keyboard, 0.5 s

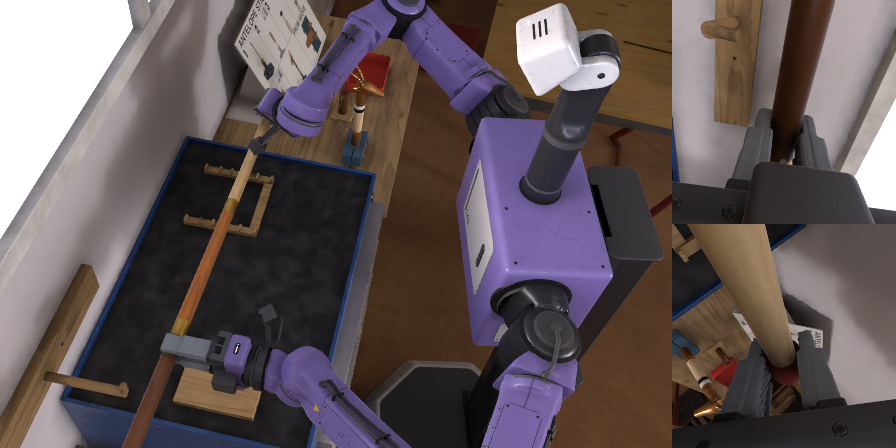R -78 1008 1034, -34 68 65, -80 -57 19, 25. L -197 1006 507, -98 2 21, -2 -100 0, 22. Base. Camera 1237, 5 80 60, 100 -6 0

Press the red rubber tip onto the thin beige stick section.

R> a3 s13 x10 L> x22
